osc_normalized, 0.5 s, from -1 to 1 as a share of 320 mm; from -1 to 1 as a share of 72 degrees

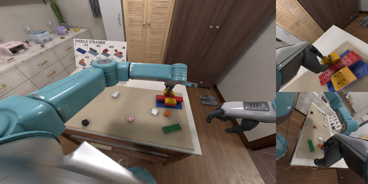R 399 -157 181, 0 0 -100, 17 99 0, 27, tips 15 18 124, 15 76 126, 6 44 74. L 590 54 85, 0 0 -100, -94 -35 0, 14, tips 15 -27 124, 15 -68 125, 6 -44 63. Base. Head 27 47. Camera 149 36 497, 61 31 -73, 45 -89 0

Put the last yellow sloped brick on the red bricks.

[0.000, 0.000, 0.000, 0.000, 0.000, 0.000, 0.45, 0.000, 0.000, 0.000, 0.000, 0.000, 0.000, 0.000, 0.000, 0.000, 0.001, -0.011, -0.027, 0.000, 0.000, 0.000, 0.99, 0.000, 0.000, 0.000, 0.000, 0.000, 0.000, 0.000, 0.000, 0.000, 0.000, 0.000, 0.000, 0.000, 0.000]
